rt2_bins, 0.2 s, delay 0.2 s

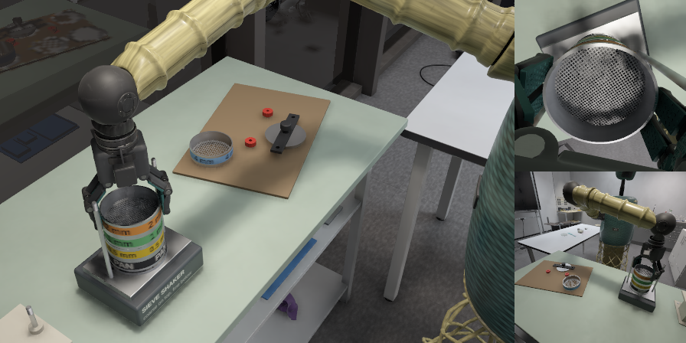R 740 202 177, -1 0 -100, -75 -66 1, 101. Base. Camera 274 795 860, 28 -72 -64, -93 -37 1

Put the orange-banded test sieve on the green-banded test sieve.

0 128 128 128 128 128 128 0 128 128 128
